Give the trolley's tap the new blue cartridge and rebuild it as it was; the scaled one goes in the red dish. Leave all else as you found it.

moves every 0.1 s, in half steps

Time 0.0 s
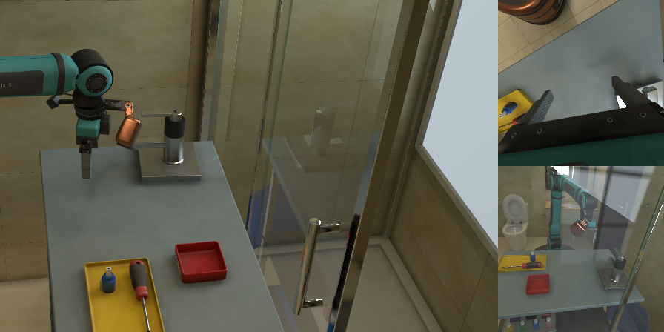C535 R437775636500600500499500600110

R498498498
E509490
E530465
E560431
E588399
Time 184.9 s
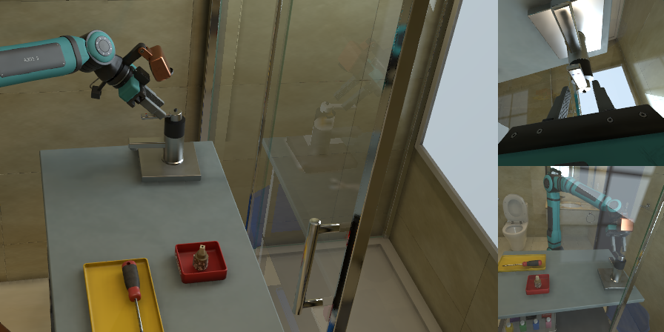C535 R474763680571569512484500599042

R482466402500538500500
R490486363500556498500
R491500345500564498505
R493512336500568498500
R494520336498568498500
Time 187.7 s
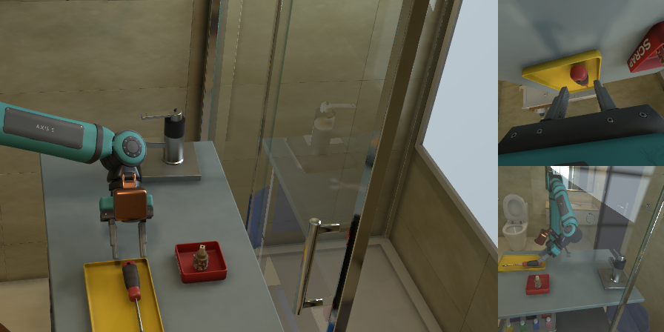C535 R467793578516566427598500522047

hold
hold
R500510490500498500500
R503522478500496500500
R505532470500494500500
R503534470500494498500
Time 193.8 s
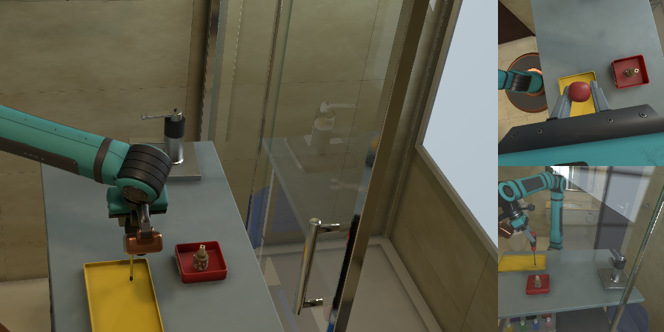C535 R468764573489590543597500525034

R502506492440500484500
R502506492442500485500
R502504492448500486500
R502504494459500489500
R501502498473500493497
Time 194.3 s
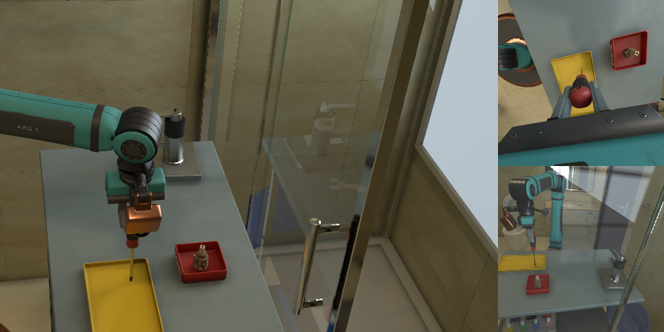C535 R468765572498600507597500526032

R501494498
R498484499
R499464498
R496450499
R496456499
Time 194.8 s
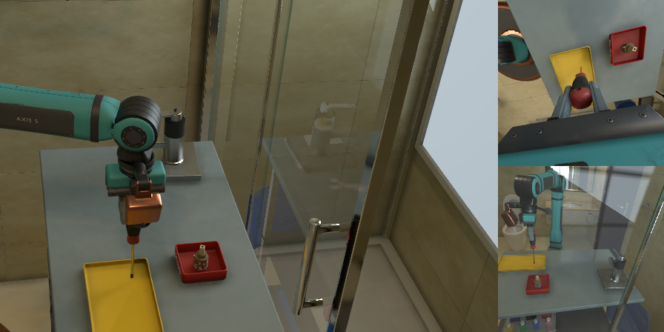C535 R469761572500600501597500526032

R498474501
hold
hold
hold
R498498499498500499490
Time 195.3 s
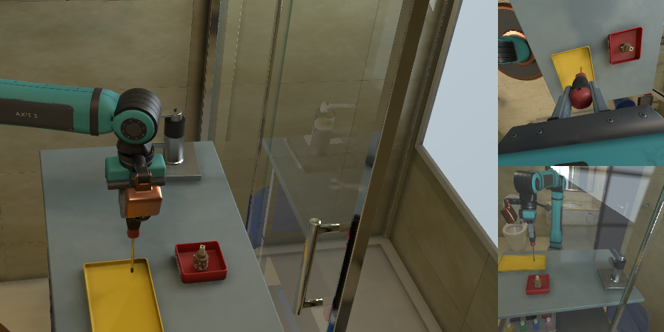C535 R468758572500600500597500526032

R498498499498500499490
R498498499500500500490
hold
hold
hold
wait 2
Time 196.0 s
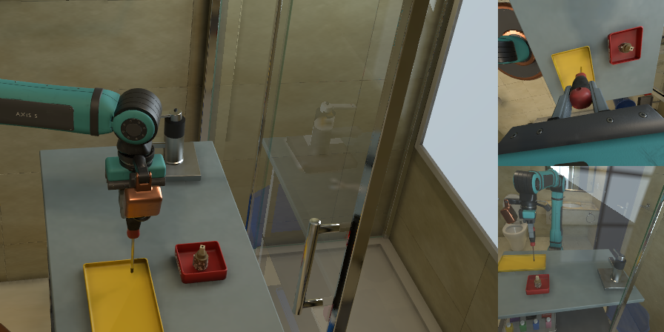C535 R469758572500600500597500526031

R501490519500478500500
R504480540500454500500
R507470569500422500500
R508464586500400500500
R510460599501386498500
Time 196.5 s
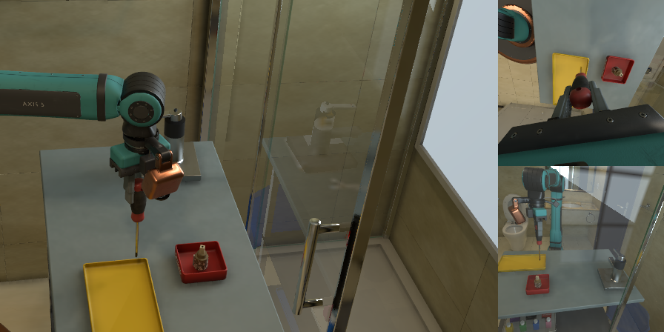C535 R470753583500600499576501565031

R512458604501380498500
R512458606501378499500
R511458607500378500500
R509458606501378502500
R511456607502378501500
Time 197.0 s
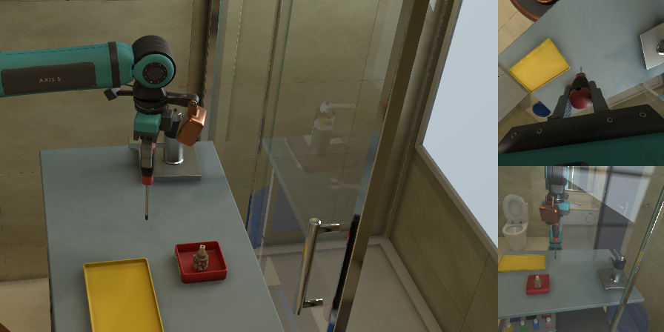C535 R473745604500600499499501600031

R513456605502378502500
R512456606502378500500
R511458605502376501500
R510458604502376501500
R510458606502376501500
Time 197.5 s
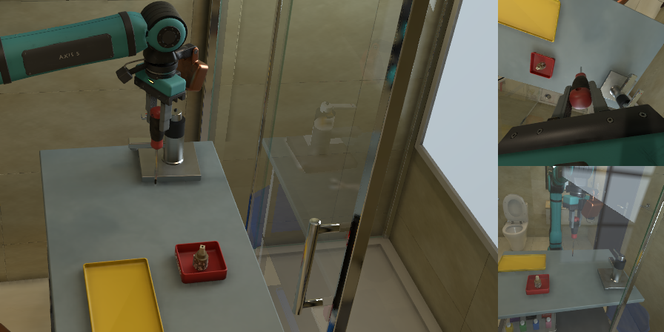C535 R475737626500600499422500563031

R511458606501378501500
R511456606502378499500
R514456605502378499500
R513456604502378500500
R513458603500378500500
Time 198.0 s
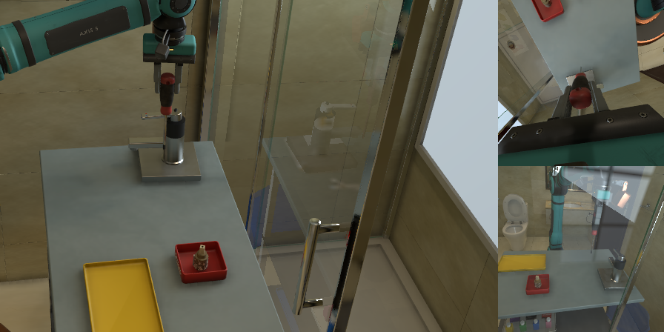C535 R478728648501600500402501480031

R510458604500378502500
R511458603500376500500
R511456604500376500500
R512458601500378500500
R510458599500382500500
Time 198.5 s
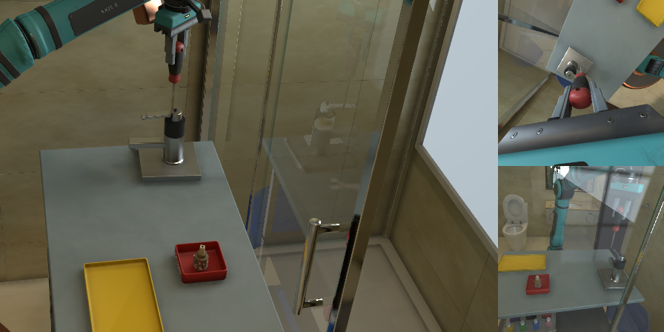C535 R481720670501600500453500412031

R510464593501388502500
R507484573501412502500
R504506550500438500500
R501512524500466500500
R498508510
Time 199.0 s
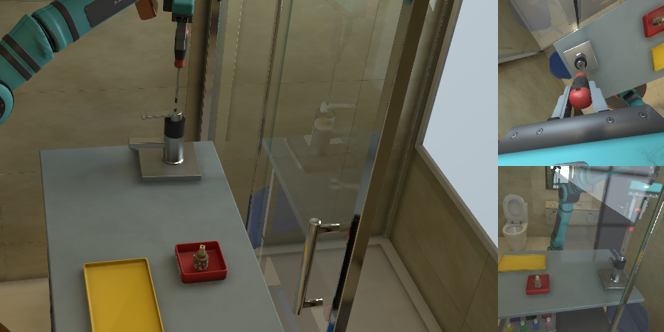C535 R483719683500600500503500400031

hold
hold
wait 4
R496496496
R496496494
hold
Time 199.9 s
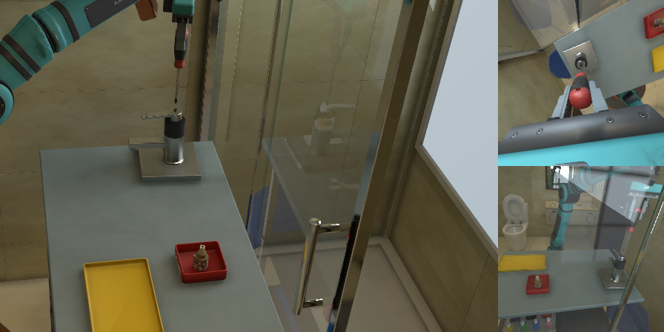C535 R483719683500600500504500400031

hold
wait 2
R498504498
R500510498
R500514498
R500514498
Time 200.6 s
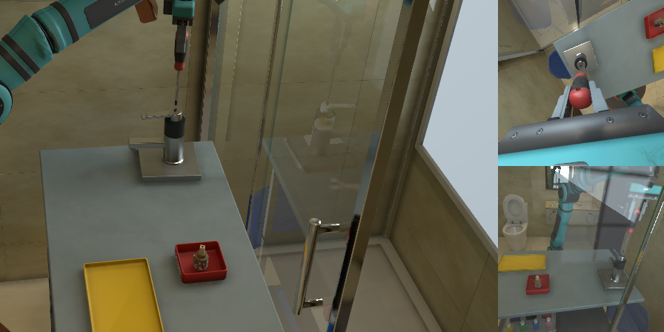C535 R483721683500600500504500400031

R498512498
R498510498
R496506498
R496504498500508500500
R496500496500544500500
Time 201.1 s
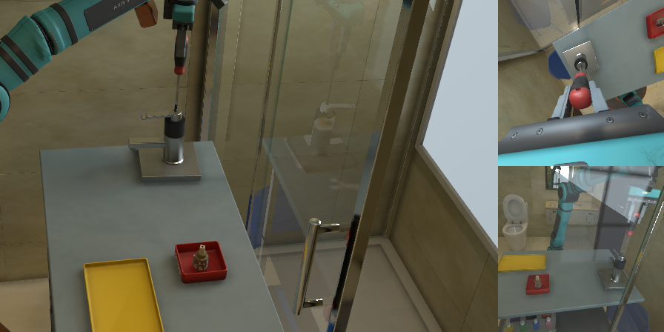C535 R483723683500600500503500400031

R498498496500588500500
R498498494500620500500
R497498494500634500500
R496498495499638498500
R495496496499640498500
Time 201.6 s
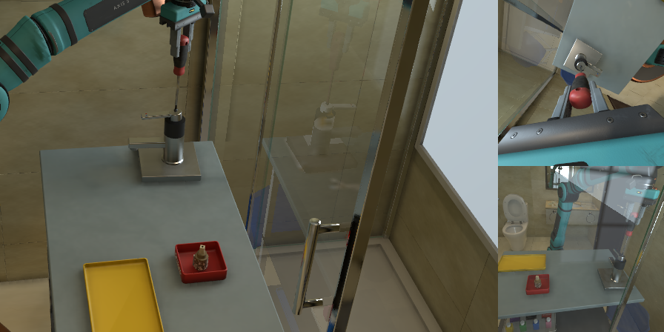C535 R483724682500600500433500426031

R496496496499640499500
R495496496500640500500
R495496496501640498500
R495496497500640498500
R494496498498640498500
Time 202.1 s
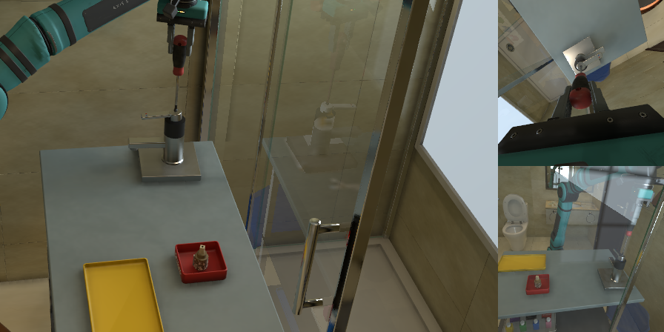C535 R482724682500600500402500517031

R496496499500640498500
R497496499499640498500
R497496499499640498500
R497496500499640499500
R497496501499640497500
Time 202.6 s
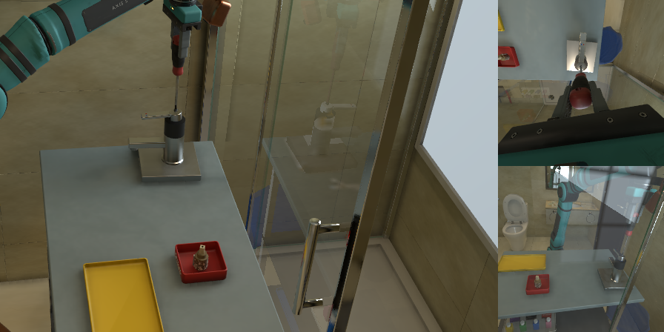C535 R482724683499600500462500592031

R498496499499640497500
R498496500498640498500
R500496500498640498500
R500496498500640498500
R499496498499640498500
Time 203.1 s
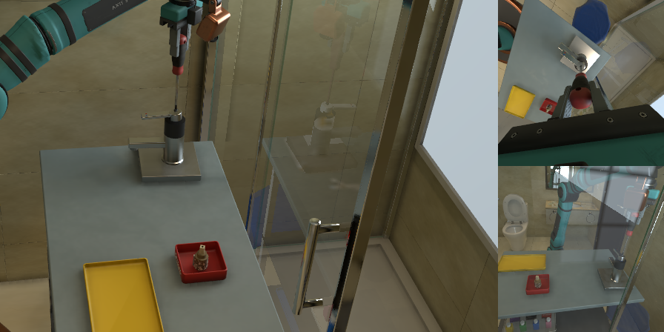C535 R482724683500600500557500582031

R499496498499640498500
R501496499499640499500
R501498498498640499500
R501498498501636498500
R500498498500604498500
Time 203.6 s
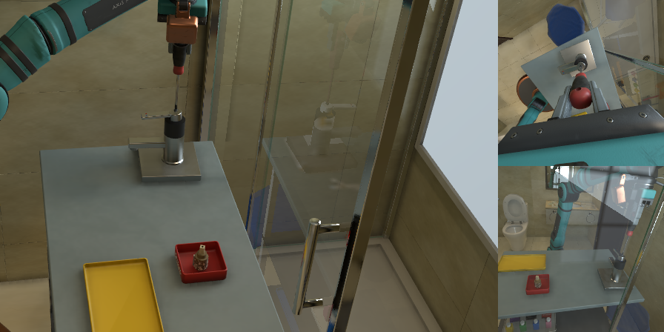C535 R482723683500600500600500496031

hold
hold
R499498496499506498500
hold
hold
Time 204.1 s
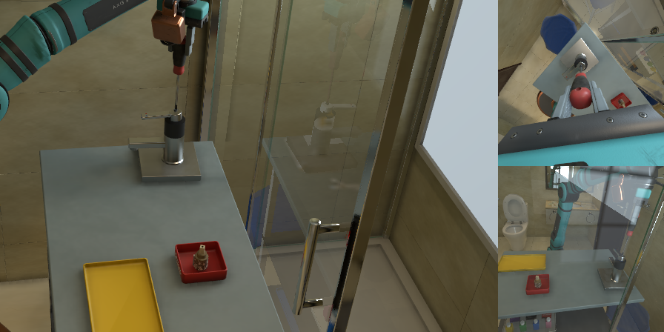C535 R483723683500600500595500470031

hold
R499490498
R497484499499492498500
R497484497499454498500
R495488497500412500500
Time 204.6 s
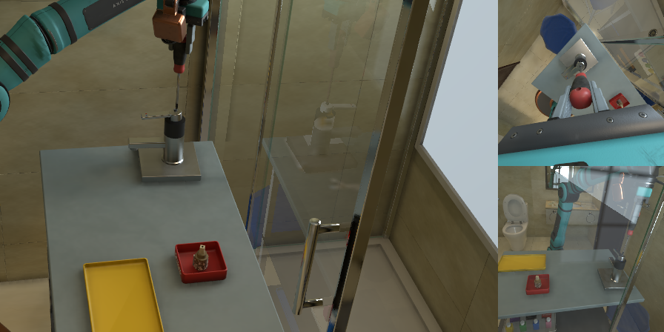C535 R483722683501600500597499476031

R495494497500380502500
R496496496500366502500
R496496498500362500500
R495496496500360500500
R496496495500360500500
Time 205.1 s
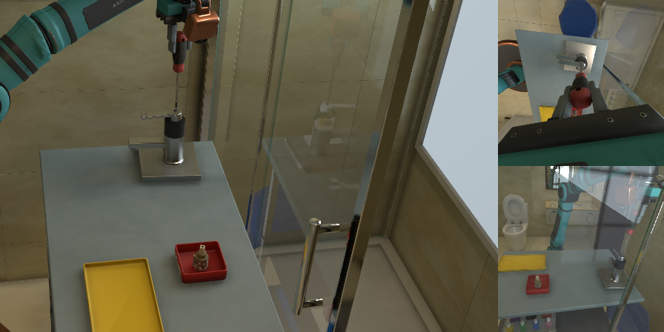C535 R482722683500600500578500563031

R495498496500360500500
R496496495500360500500
R497496495502358499500
R498496494502358499500
R499496494502358500500
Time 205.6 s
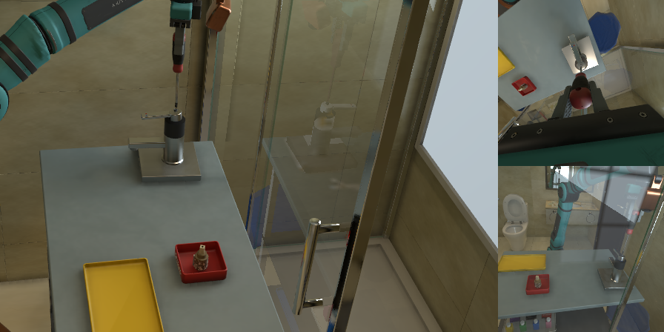C535 R482722683500600500488500599031

R498496496500360500500
R499496497500360500500
R498496496500360500500
R498496496500358500500
R499496496500358500500
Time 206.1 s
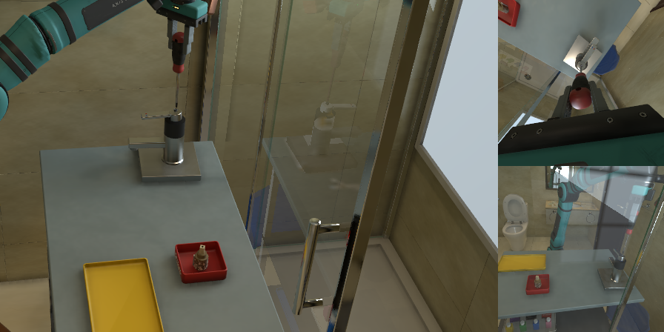C535 R482722682500600500410500543031

R501498497500358500500
R501498498500358502500
R500498498500360502500
R500496498500360502500
R498496499500360500500
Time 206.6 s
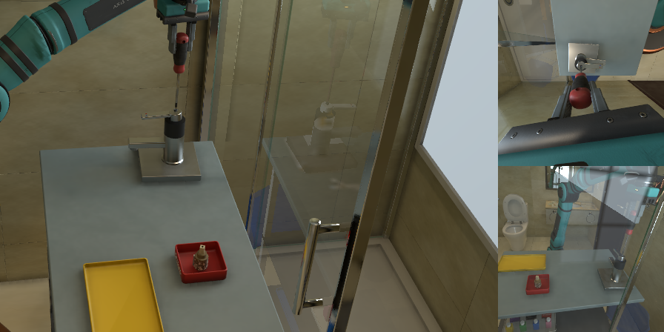C535 R483722682500600500416500446031

R500496500500358500500
R499496501500362500500
R498502501500394500500
R497508499
R498510499500476500500
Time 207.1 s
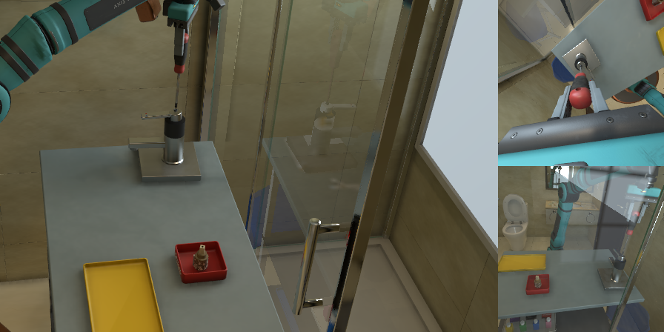C535 R483723683500600500485500401031

R497508496500496500500
R497504496500534500500
R498500496500580500500
R497500496500618500500
R497500497500636500500
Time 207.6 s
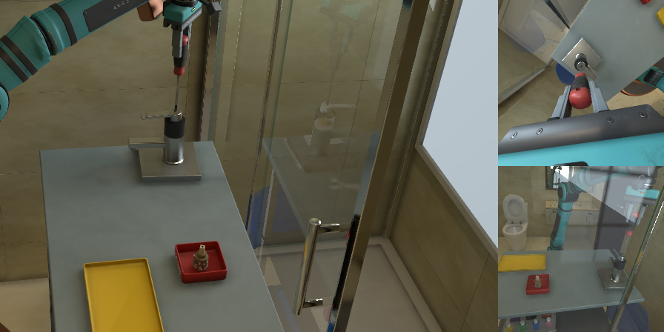C535 R483723683500600500455500411031

R496500496499640498500
R496500495499642498500
R495498496500642497500
R496498495501642498500
R495498496501642498500
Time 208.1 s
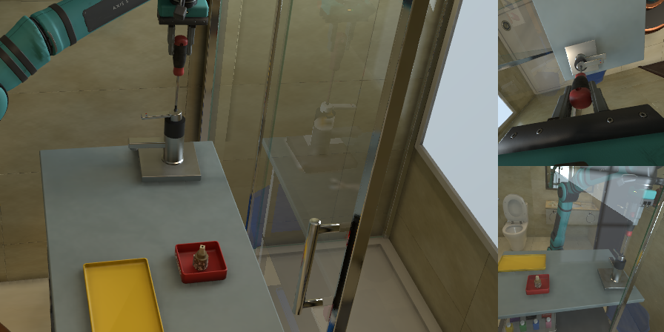C535 R483724682500600500400500491031

R496498498500640498500
R496498498500640498500
R496498499499640498500
R497498499499642498500
R497498500499642498500
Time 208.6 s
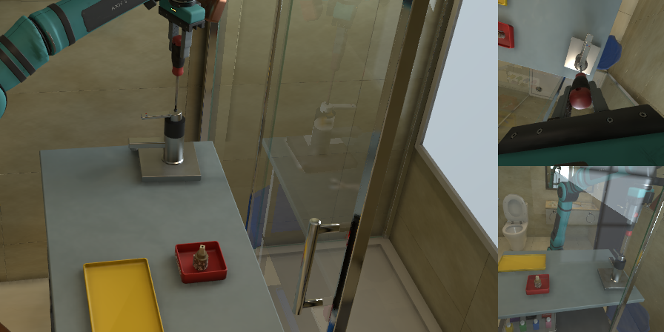C535 R482724682500600500439500579031

R498498499498642499500
R498498499498642499500
R498498500499642498500
R498498500498640498500
R498498500498640498500
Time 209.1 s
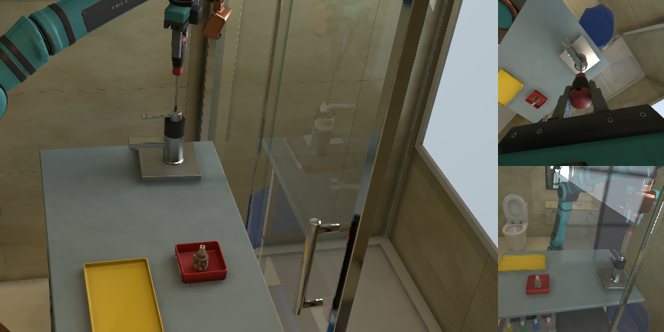C535 R482724683500600500536500593031

R499498498499640498500
R499498498500642500500
R500498497500642500500
R501498498500642500500
R501498498498640499500
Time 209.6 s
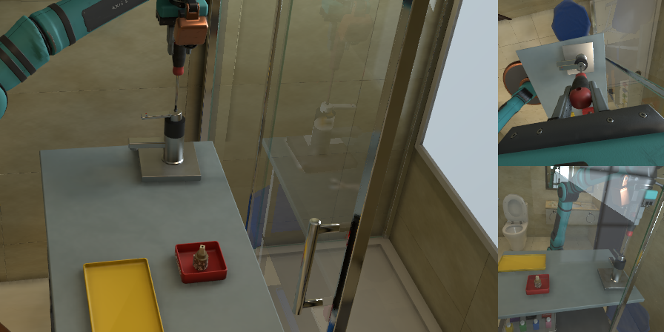C535 R482724683500600500598500519031

R500498498498612500500
R500498498498570500500
hold
hold
R497498497
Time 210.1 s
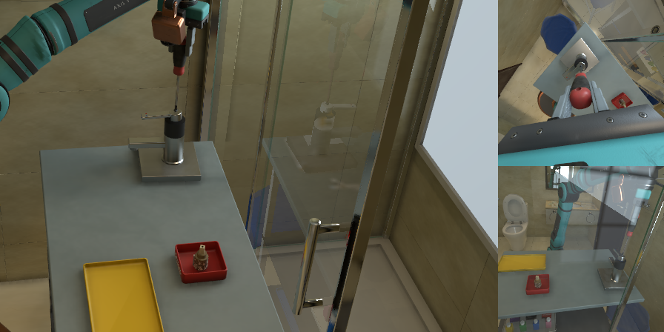C535 R483724683500600500595500469031

hold
hold
R497490497
R497484497500490500500
R497484497500450500500
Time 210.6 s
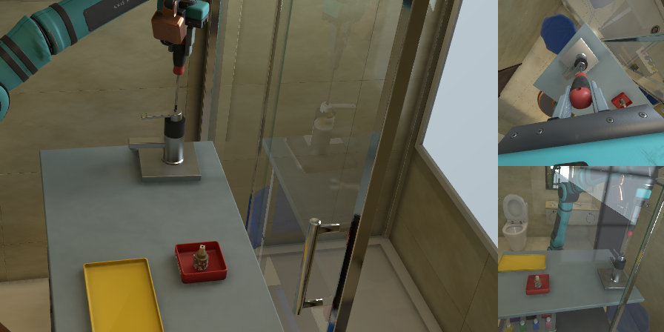C535 R483723683500600500595500470031

R497488497500408500500
R495494497500376500500
R496496496500364500500
R494496497502360500500
R497496497502360499500
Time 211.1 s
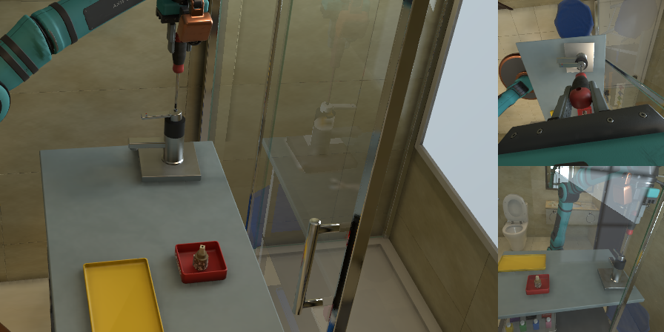C535 R482722683500600499588501547031

R497496496501360498500
R497496495501358498500
R496496495500358500500
R495498496500358500500
R497498495500360500500
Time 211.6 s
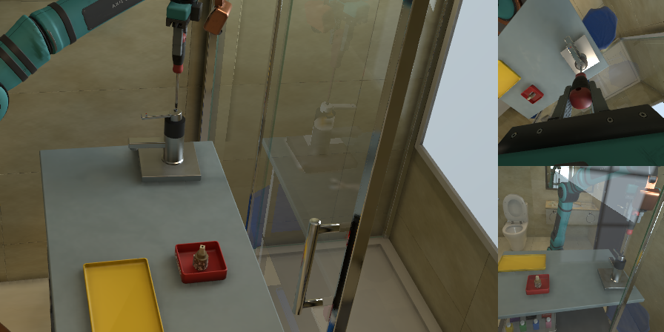C535 R482722683500600500506500600031

R498496496500360500500
R499496494502360500500
R499496496502358501500
R500496496502358501500
R500496497500358500500
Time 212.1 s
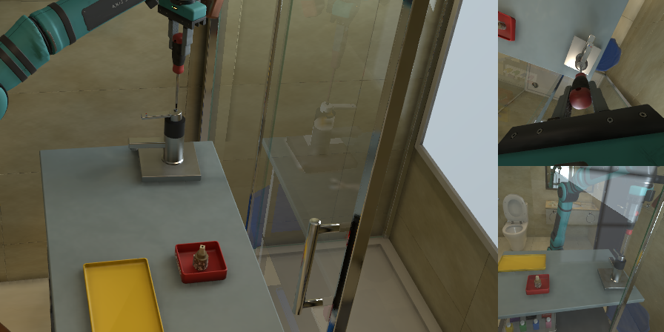C535 R482722682500600500419500558031

R500496497500360500500
R499498498500360500500
R500496498500358500500
R500496498500358500500
R500496498500358500500
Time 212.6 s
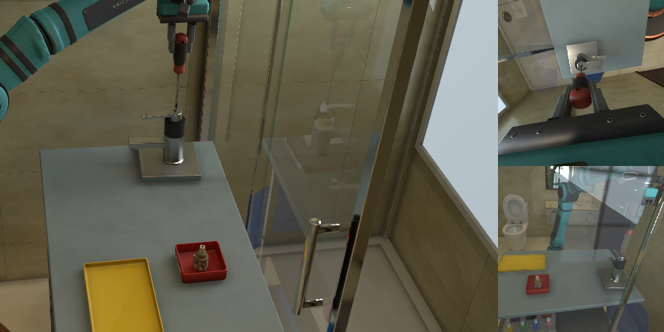C535 R483722682500600500408500462031

R498496499500360500500
R498496499500360500500
R497498500500364500500
R499502498498398501500
R499508498
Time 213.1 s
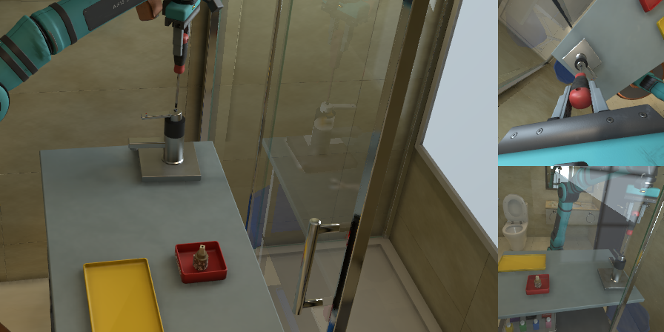C535 R483722683500600500478500402031

R498510498
R498508498500500500500
R497504496500538498500
R497502496500584500500
R497502496500620500500
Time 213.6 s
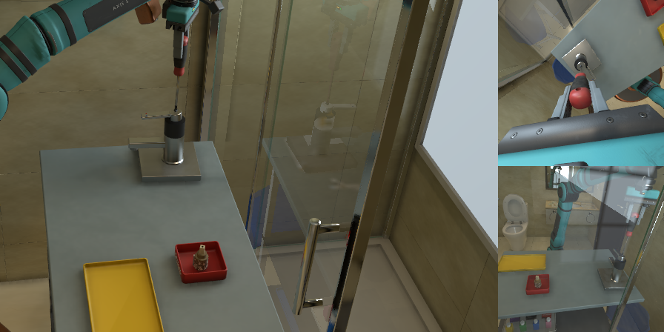C535 R483724683500600500470500405031

R497502497500636500500
R495502496499642498500
R496502495499642498500
R495502496500644500500
R497502496500642500500
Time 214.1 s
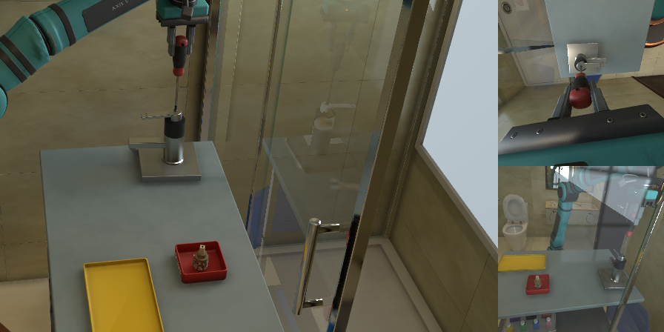C535 R483724682500600500404500472031

R497502497500644500500
R496502498498642498500
R496502499498644498500
R496502499497642499500
R497502499499644498500
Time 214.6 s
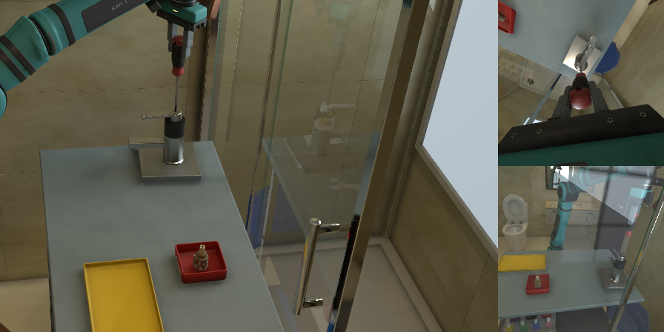C535 R482724682500600500426500567031

R497502500499642499500
R497502500498644499500
R498502499498644499500
R498502500498644500500
R498502500498642500500
